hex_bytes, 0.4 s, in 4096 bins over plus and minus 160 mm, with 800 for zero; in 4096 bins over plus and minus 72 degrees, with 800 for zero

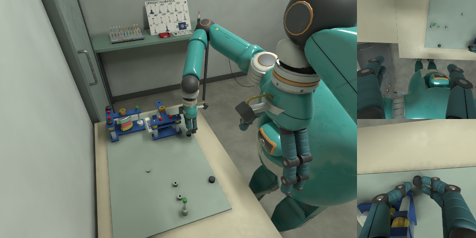R 33 659 681, 0 100 0, 28 0 -96, 19, tips 0 -19 146, 12 18 147, -12 18 146. L 155 301 248, 0 100 0, -30 0 95, 126, tips 0 75 145, 12 -74 147, -12 -74 147. Base. Camera 707, -2 66 75, 100 2 0

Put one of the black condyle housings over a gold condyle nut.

7FA7F9802800800800C678007C17FF80083B7FF800846800800800800800800800000800800800800800800800800800800800800
